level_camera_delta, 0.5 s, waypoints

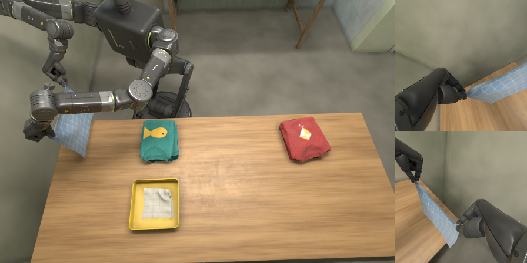R -599 756 588, 17 93 -34, -89 0 -45, 0, tips 13 40 125, 17 50 125, 6 45 63, -10 43 56, -22 42 51. L -587 756 341, 1 100 -7, 99 0 15, 0, tips 14 -40 126, 16 -53 126, 6 -45 63, -10 -43 56, -22 -42 51. Base. Camera 1074, -1 91 42, 100 1 0

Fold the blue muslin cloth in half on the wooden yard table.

R493504499500500500501t504522491i503479491m500499500r500500500l501500501 L493502499t504474490i505524489m500500500r500500500l500500500 B500500500
